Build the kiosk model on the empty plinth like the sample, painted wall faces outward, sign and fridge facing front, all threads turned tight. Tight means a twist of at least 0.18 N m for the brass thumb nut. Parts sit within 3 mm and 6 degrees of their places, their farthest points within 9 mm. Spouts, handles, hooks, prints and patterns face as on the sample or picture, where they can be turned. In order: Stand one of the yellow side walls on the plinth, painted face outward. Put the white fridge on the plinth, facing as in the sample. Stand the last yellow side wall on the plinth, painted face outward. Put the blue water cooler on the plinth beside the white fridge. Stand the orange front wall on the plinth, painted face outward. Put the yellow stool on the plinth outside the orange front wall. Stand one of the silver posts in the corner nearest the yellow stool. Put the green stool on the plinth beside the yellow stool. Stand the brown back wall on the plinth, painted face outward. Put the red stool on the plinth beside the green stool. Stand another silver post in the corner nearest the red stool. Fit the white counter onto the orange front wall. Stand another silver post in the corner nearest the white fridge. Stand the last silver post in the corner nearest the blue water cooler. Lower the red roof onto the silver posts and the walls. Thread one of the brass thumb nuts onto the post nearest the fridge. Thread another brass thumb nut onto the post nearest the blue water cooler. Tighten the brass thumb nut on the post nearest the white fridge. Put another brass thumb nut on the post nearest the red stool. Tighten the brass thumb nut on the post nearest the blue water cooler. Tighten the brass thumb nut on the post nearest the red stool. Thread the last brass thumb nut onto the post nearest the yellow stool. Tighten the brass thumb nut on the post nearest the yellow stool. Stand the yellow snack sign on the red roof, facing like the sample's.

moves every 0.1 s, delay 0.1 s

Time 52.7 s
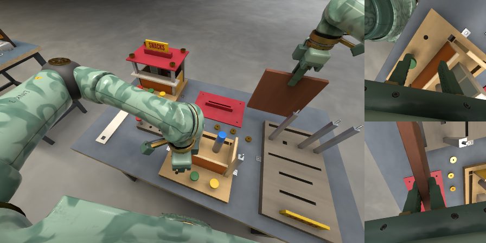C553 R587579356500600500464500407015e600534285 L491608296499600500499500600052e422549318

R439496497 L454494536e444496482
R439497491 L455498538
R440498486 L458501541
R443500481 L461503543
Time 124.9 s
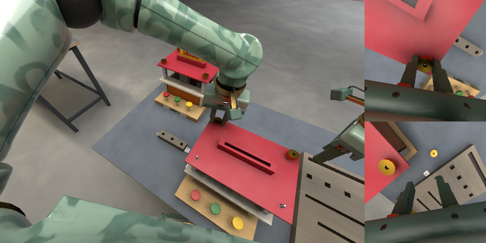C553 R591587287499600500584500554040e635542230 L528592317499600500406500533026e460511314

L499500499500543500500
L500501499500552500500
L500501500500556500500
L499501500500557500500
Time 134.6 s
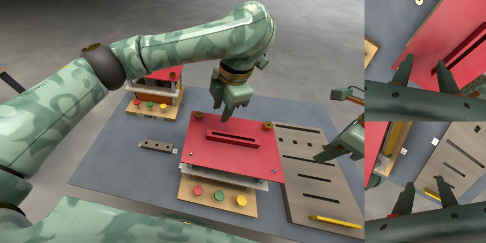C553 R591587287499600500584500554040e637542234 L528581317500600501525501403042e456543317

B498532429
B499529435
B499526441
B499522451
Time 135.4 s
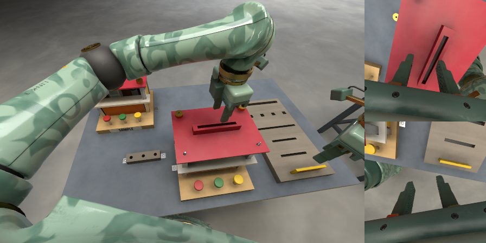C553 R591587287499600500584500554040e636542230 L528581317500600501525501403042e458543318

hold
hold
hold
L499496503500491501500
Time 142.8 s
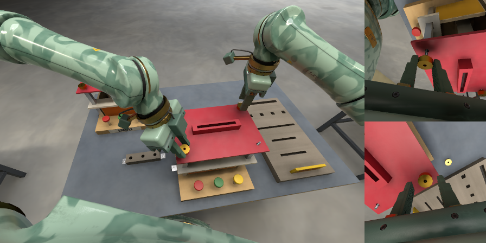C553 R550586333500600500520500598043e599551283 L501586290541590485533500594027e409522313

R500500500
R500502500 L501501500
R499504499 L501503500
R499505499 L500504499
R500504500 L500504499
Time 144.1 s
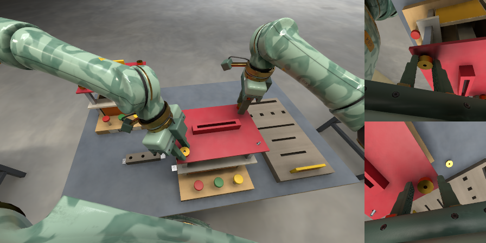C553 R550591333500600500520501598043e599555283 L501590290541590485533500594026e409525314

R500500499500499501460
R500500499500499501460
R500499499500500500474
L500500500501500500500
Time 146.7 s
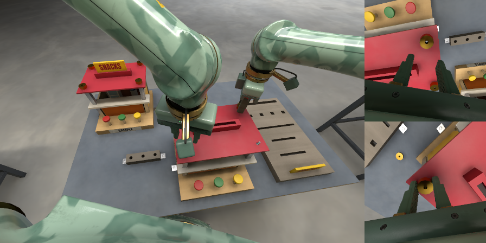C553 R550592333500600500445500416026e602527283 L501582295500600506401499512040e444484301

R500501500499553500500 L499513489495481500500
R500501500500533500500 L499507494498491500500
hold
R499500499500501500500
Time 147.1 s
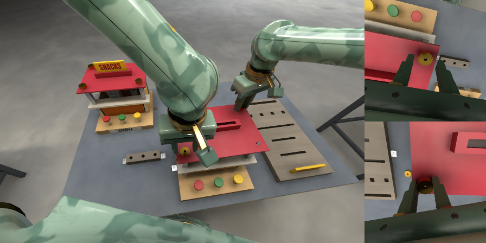C553 R550592333500600499407500463026e601523283 L501586291499600500401499487040e447484300

L500500500
R499500500500501500500 L500501500
R500500500500512500500 L500506500
R500500499500524500500 L500511500499500499500
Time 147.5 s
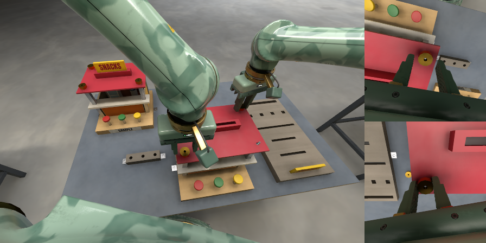C553 R550592333500600499406500467026e601522283 L501587291499600500401499488040e448485301

R499501499500536500500 L500512500
R499501500500544500500 L500509500500500500460
R500501500500547500500 L500505499
R500501500500544501500
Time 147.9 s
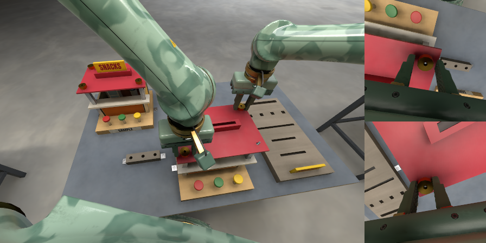C553 R550592333500600499403500524026e599517283 L501591291499600500401499488027e450487302

R500501500500528500500
R499501500500509500500
hold
hold
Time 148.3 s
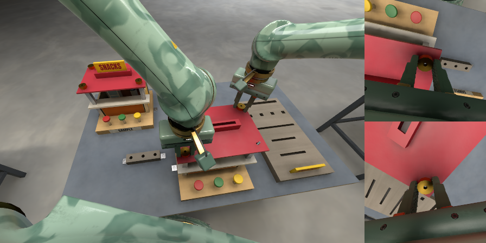C553 R550592333500600499417500555026e598515283 L501591291499600500401499488027e450487302

R500501500500516500500e496492499 L500501500500515500500
R500501500500532500500 L500500500500531500500
R500501500500536500500 L500500500499543500500
R500500500500534500511e499498500 L500501500500553500500
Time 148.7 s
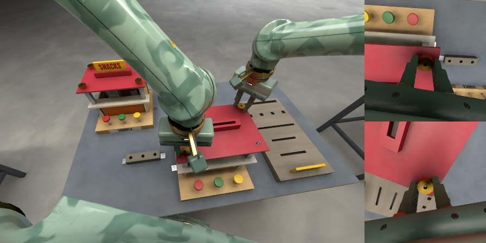C553 R550591333500600499438500578026e596510282 L501591291499600500402499519027e446491306

R500500500500521500500 L500501500500557500500
R500499500500504500500 L500501500500558500500
R499499499500486500500 L500501500500557500500
R500499499500471500500 L500501499500558500500
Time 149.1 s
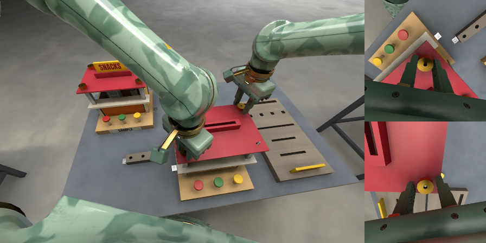C553 R550592333500600499456500590037e596512282 L501591291499600500450500587027e442502313

R500499500500458500500 L500501499500558500500
R500500500500449500500 L500501500500557500500
R500500499500445500500 L499501500500557500500
R500500499501444500500 L500501500500558500500
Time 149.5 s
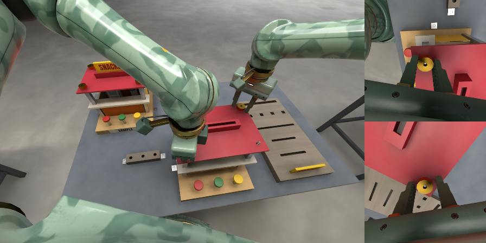C553 R550592333500600499409500542037e600519283 L501591291499600500535501594027e438512317

R500500500500444500500 L500501500500558500500
R501500500500444500500 L500501500500557500500
R500500500500444500500 L500501500500557500500
R500499499500443500500 L500501499500559500500
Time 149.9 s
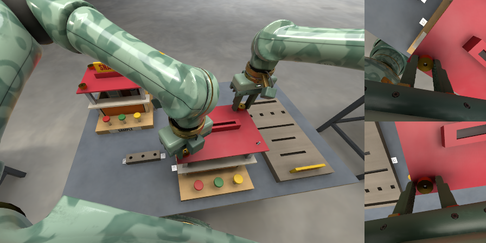C553 R550592333500600499409499459037e602527283 L501591291499600500594501534027e437521319

R500499500500444500500 L500501499500558500500
R500500500500444500500 L500501500500557499500e496527503
R500500500500443500500 L499501500500558499500
R500500500500444500500 L500501500500558500500
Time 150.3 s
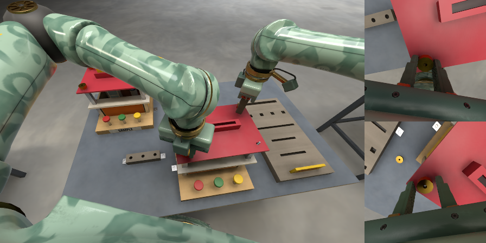C553 R550592333500600499483499401037e603534283 L501591291500600500580500440027e435531320

R500500499500444500500 L500501499500558500500
R500500499500444500500 L500501499500557500500
R499500500501444500500 L500501499500558500500e501527499
R499500500501444500500 L500501499500556500500
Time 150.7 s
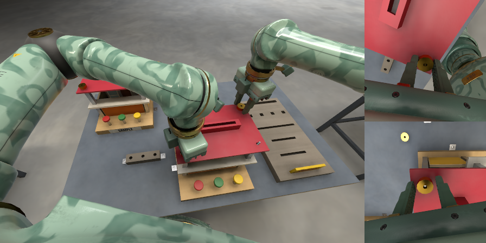C553 R550592333500600499563500423037e603541283 L501591291500600500505500400027e435541321

R500500499500444500500 L500501500500547500500
R500500499500445500500 L500501500500535499510
R500500500500444500500 L500500499500520499500
R499500500500444500500 L500500499500504500500
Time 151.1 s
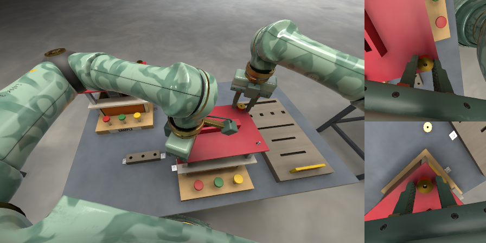C553 R550592333500600499600500498037e602547283 L501592291500600500453500412037e436548320

R499499499500444500500 L500499500500486500500
R500499499500445500500 L500499500500471500500
R500500500500455500500 L499499500500458500500e500485501
R500500500500466500475 L500500499500448500500
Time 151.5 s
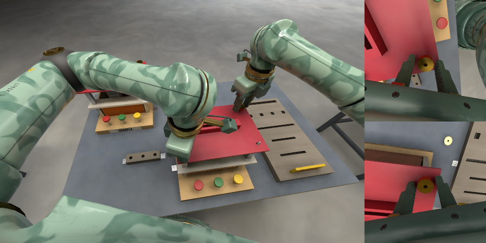C553 R550592333499600499577501564037e600553283 L501591291500600500481500402037e435543320

R500500499501481500500 L500500499500444500500
R500499499501497500500 L500499500500444500500
R500500499500514500500 L500499500500444500500
R500500500500529500500 L500500500500445500500e501480499
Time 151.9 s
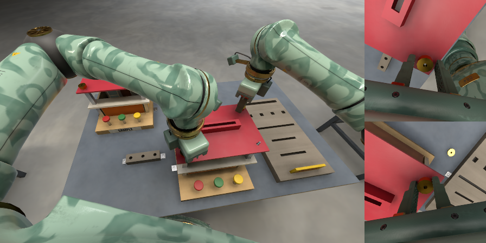C553 R550592333499600500563501578027e600554283 L501591291500600501562501421037e435532321

R500500500500542500500 L500500499500444500500
R500500500500552500500 L499499499500444500500
R500500499500555500500e503487501 L499499500500445500500
R500500499500556500500 L500500500500444500500
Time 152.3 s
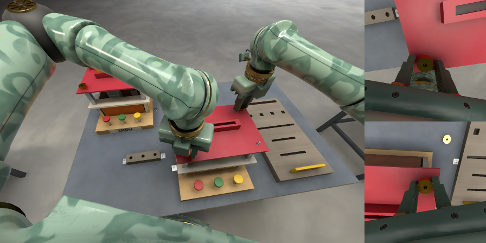C553 R550592333499600500599501510027e602548283 L501592291499600501600501506037e436523320

R500501499499556500500 L500500500500444500500
R500501499499557500500 L500499500500443500500
R500501499500557500500 L500499499499443500500
R500501499500557500500 L500500499499444500500e505482494
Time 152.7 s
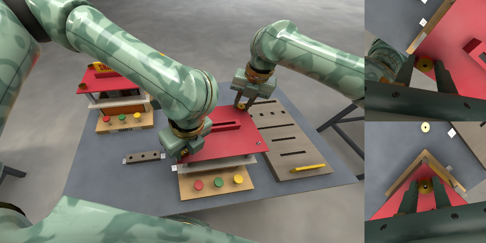C553 R550592333500600500573500431027e603541283 L501592291499600500561500580037e438513317

R500501500499556500500 L500500500500444500500
R500501500499556500500 L500500500500444500500
R500501499500556500500 L500499499500444500500
R500501499500552500500 L500499500500448500500
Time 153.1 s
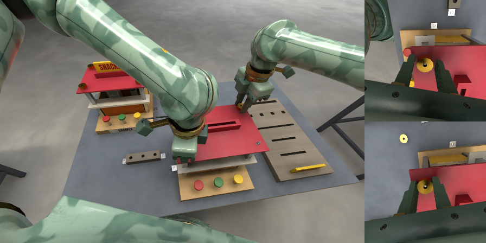C553 R550592333499600500506500400027e603534283 L501592291499600500490500600037e441504314

R500501500499533500500 L500500500500467500500
R500501500499511500500
L500500500500499500500
hold
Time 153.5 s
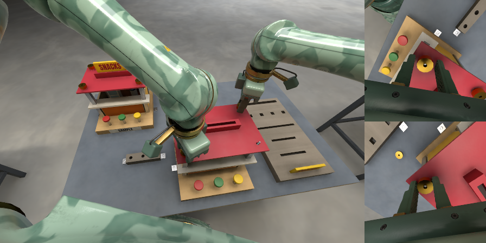C553 R550592333499600499466499406027e603532283 L501592291499600500452500588037e442501312

R500501499500501500500 L500499499500499500500
R500501499500512500500 L500499499500489500500
R500501499500525500500 L500500500500477500500
R499501499499538500500 L500500500500466500500
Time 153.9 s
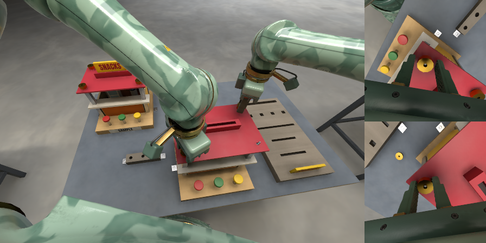C553 R550592333499600500449500414027e603530283 L501592291499600500437499578037e443498311

R499501500499546500500 L500499500500458500500
R499501499499549500500 L500499499500455500500
R500501499500551500500 L500500499500456500500
R500501499500550500500 L500500500500464500500
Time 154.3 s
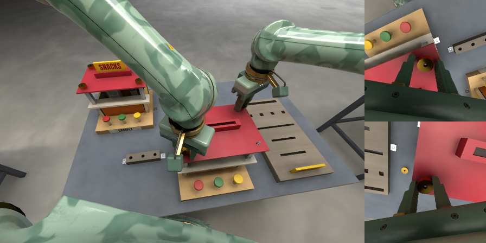C553 R550592333500600500404500472027e602524283 L501592291499600500403499523037e448491306

R500501500499550500500 L500499500500473500476
R499501500499550500500 L500499500500486500500
R499501499500551500500 L500500500500498500500
R500501499500551500500 L500500500500514500500
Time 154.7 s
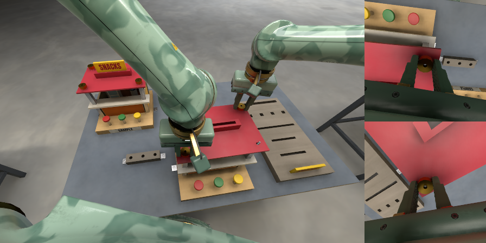C553 R550592333500600500408500538026e599518283 L501592291499600500400499498026e449488303

R500501500500549500500 L500500500500529500500
R500501500500540500500 L500500500500543500500
R500501499500530500511 L500500500500552500500
R500500499500517500500 L500500500500556499500
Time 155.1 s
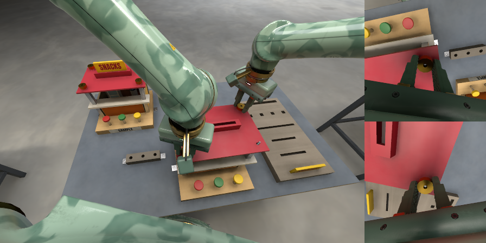C553 R550592333500600500451500587026e597513282 L501592291499600500411499546026e445495309

R500499500500503500500 L500501500500556499500
R499498500500486500500 L500501499500556500500
R499499499500471500500 L500501499500556500500
R500500499500457500500 L500501499500556500500
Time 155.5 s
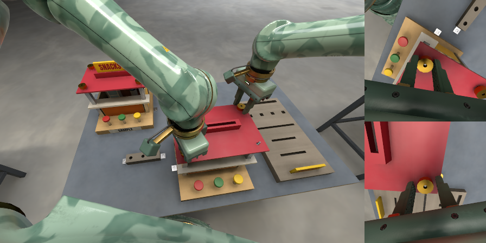C553 R550592333500600499446500584037e598514282 L501592291499600500477500597026e441505314

R500500500500447500500 L500501499500557500500
R500500500500445500500 L500501499500556500500
R500499499500443500500 L500501499500556500500
R500499499500443500500 L500501499500556500500e496527507
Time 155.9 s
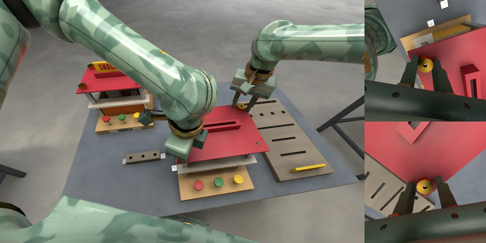C553 R550592333500600499402500522037e601522283 L501592291499600500559500581026e438514317

R500500499500443500500 L500501499500557500500
R500500500500443500500e503513500 L500501499499556500500
R500500500500443500500 L500501499499556500500
R500500499500444500500 L500501499500556500500
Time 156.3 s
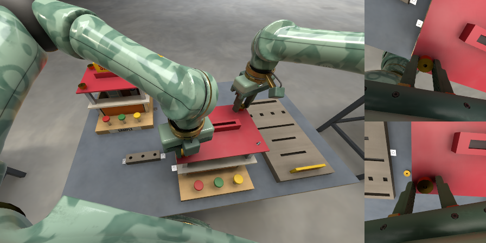C553 R550592333500600499421499439037e602529283 L501592291499600500600501508026e436525320

R500500499500443500500 L500501499500557500500
R500500500500443500500 L500501499500557500500
R499500500500443500500 L500501499500556500500
R499500499500443500500 L499501499500557500500e501525500
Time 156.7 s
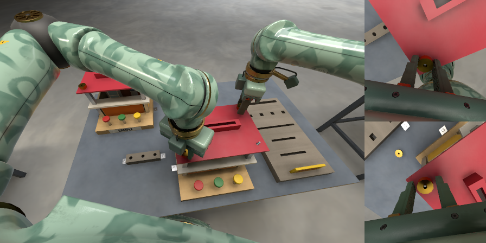C553 R550592333500600499496499400037e603536283 L501592291499600500571501429026e435534321

R500500499500444500500 L500501499500556500500
R500500500500444500500 L500501499500556500500
R500499500501443500500 L500501499500555500500
R500499500501443500500 L500501499500546500500
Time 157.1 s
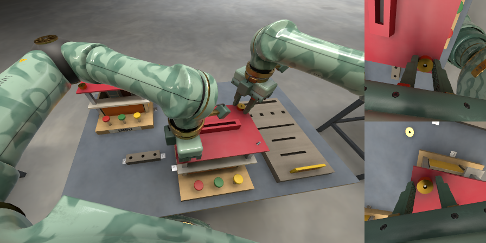C553 R550592333500600499573500432037e602542283 L501592291500600500493500400026e436543320

R500500499500443500500 L500501499500534500511
R499500499500443500500 L500500499500519500500
R499500500500445500500 L500500498499504500500e501506499
R500500500500454500500 L500499499500486500500
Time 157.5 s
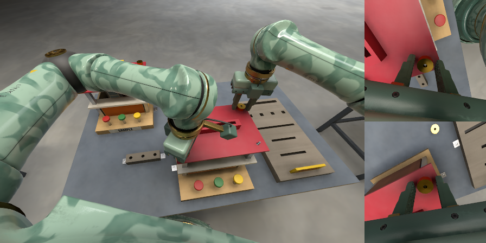C553 R550592333500600499598501522037e601549283 L501592290500600500453500412037e436547320

R500500499500466500475 L500499499500471500500
R500499499500482500500 L500500499500458500500
R500500499500497500500 L500500500500447500500
R500500500500514500500 L500499500500444500500
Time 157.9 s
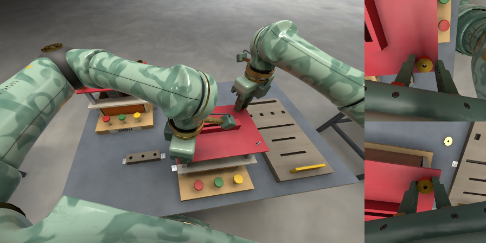C553 R550592333500600499586501550026e601551283 L501592291499600500513500401037e436540321

R500500500500529500500 L500499499500444500500e501480500
R500500499500543500500 L500499499500444500500
R500500499500552500500 L500499500500444500500
R500500499500555500500 L500500500500443500500
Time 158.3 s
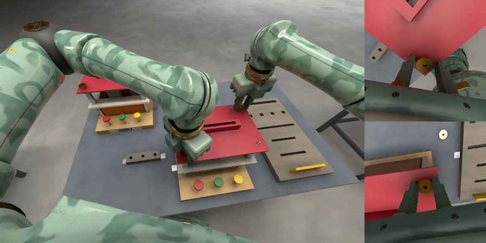C553 R550592333500600500600500492026e602546283 L501592291499600500584501445037e436530320

R500500499500552500500 L500500499500447500500
R500500500500533500500 L500499500500468500500
L500499500500490500500
hold
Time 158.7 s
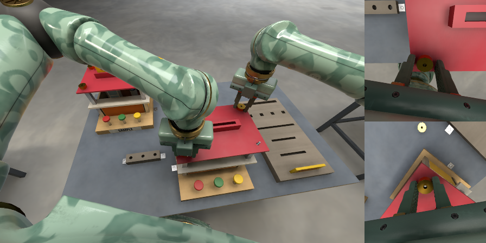C553 R550592333500600500583500445026e603542283 L501592291499600500600501493037e436524320

R500500499500500500500 L499500499500500500500
hold
hold
R500501500500513500500 L500499500500487500500
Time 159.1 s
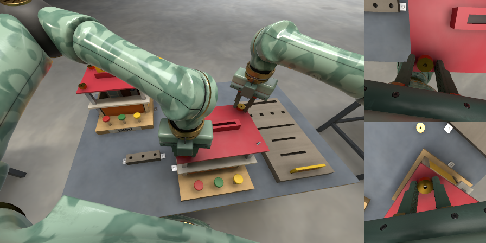C553 R550592333500600500583500444026e603542283 L501592290499600500600501493037e436524320

R500501500499528500500 L501499500500472500500
R500501499499540500500 L501499500500460500500e502488498
R500501499500548500500 L500499500500453500500
R500501499500552500500 L500500499500450500500
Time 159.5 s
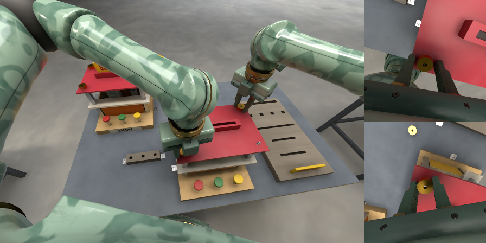C553 R550592333499600499540500409026e603537283 L501592291499600500588501548037e437519319

R500501500500554500500 L500500499500448500500
R500501500499553500500 L500499500500448500500
R500501500499553500500 L500499500500447500500
R500501499500553500500 L500500500500448500500
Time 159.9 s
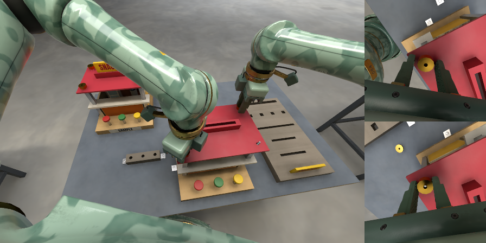C553 R550592333499600499470499404026e603531283 L501592291499600500536500593037e439509316

R500501499500553500500 L500500500500449500500
R500501499499553500500 L500499500500448500500
R500501500499553500500 L500499500500448500500
R500501499500553500500 L500499500500449500500
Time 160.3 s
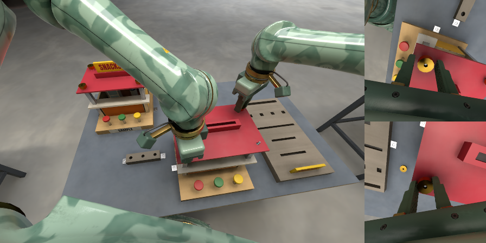C553 R550592333499600500407499464026e602525283 L501592291499600500451499587037e443500312

R500501499500554500500 L500499499500449500500
R500501500500554500500 L500499499500457500500
R500501500499553500500 L500500500500469500475
R500501500500553500500 L500500500500483499500
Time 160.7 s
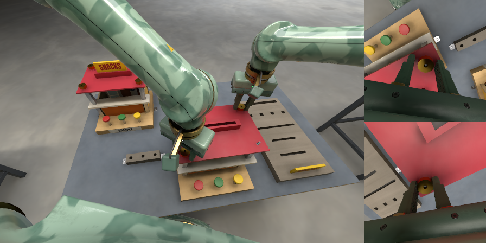C553 R550592333500600500406500534026e599518283 L501592291499600500410499544037e447493307

R500501499500552500500 L500500500500497499500
R500501499500543500500 L500500500500514500500
R500501500500532500511 L500500500500530500500
R500501500500517500500 L500500500499543500500
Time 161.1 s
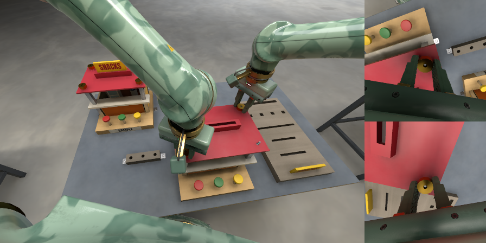C553 R550592333500600500455500589026e597513282 L501592291499600500417499556026e445495309

R500500500500503500500 L500500500500552500500
R499498500500486500500 L500500499500556500500
R499498499500470500500 L500501499500557500500
R500500499500456500500 L501501499500557500500
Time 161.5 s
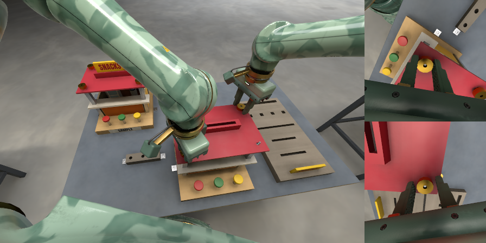C553 R550592333500600500446500584037e598514282 L501592291499600500474500597026e441504314

R500500499500446500500 L501501499500557500500
R500500499500442500500 L500501499500557500500
R500500500500442500500 L500501499500557500500
R500500500500442500500 L500501499500557500500e493527508
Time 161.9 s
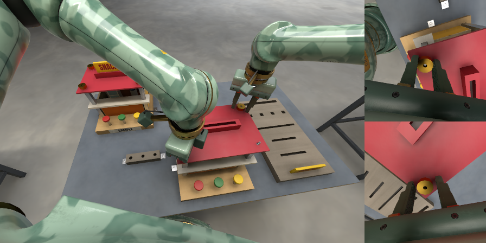C553 R550592333500600500402500518037e601522283 L501592291499600500557500582026e438514317

R500500499500443500500 L500501499499556500500
R500500499500442500500 L500501499499557500500
R500500499500442500500 L500501499500557500500
R500499500500442500500 L500501499500557500500
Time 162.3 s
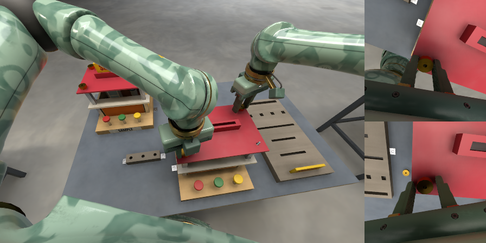C553 R550593333499600499432499427037e602530283 L501592291499600500600501498026e436525320

R500500499500443500500 L500501499500556500500
R500500499500443500500 L500501499500556500500
R500500500500443500500 L500501499500557500500e498525502
R499500500500442500500 L499501499500557500500
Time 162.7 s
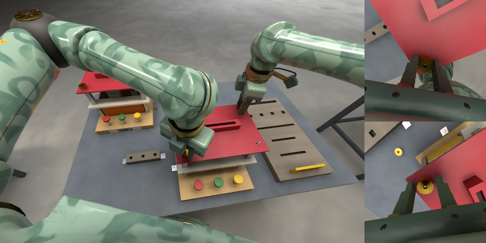C553 R550592333499600499513499401037e603537283 L501592291499600500563501423026e436534321

R499500499501442500500 L499501499500556500500
R500499499501442500500 L500501499500557500500
R500499500500444500500 L500501499500555500500e502525498
R499500500500453500500 L500501499500547500500
